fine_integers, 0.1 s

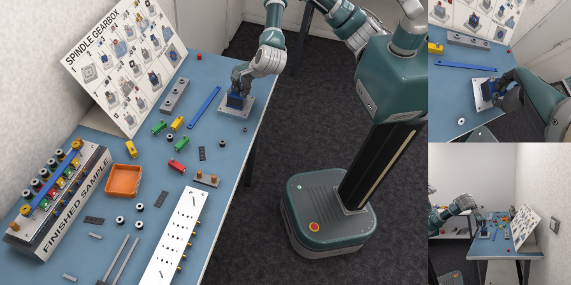R 478 -116 110, -1 1 -100, 35 -94 -1, 21, tips 16 29 125, 23 65 125, 7 65 125, -10 40 66, -22 39 59. Base. Camera 713 699 915, -11 -60 -79, -99 17 0
47762,-11577,11020,-30817,-5536,207,2106,1554,2879,12454,2326,6500,12519,654,6470,12494,-976,4015,6603,-2169,3945,5903,0,0,0

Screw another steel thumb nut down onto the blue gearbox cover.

47528,-11633,10988,-28283,-13301,198,2057,1468,2912,12448,2325,6508,12517,652,6387,12490,-978,4022,6555,-2090,3874,5968,-3,-3,-2
